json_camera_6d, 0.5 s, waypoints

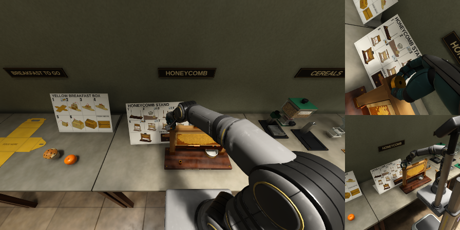R -5 56 627, 0 72 70, -45 -63 64, 22, tips 12 23 104, 20 57 105, 6 57 105. Base. Head 0 45. Camera 784, 0 -71 -71
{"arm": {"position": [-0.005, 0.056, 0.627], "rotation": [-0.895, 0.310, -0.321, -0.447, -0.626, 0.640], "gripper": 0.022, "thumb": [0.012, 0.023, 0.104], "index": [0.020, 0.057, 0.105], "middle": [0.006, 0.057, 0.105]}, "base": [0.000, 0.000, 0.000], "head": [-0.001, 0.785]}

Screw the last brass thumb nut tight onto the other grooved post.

{"arm": {"position": [-0.005, 0.055, 0.627], "rotation": [-0.844, -0.381, 0.377, 0.536, -0.594, 0.600], "gripper": 0.007, "thumb": [0.015, 0.039, 0.099], "index": [0.018, 0.048, 0.103], "middle": [0.005, 0.046, 0.101]}, "base": [0.000, 0.000, 0.000], "head": [-0.002, 0.784]}
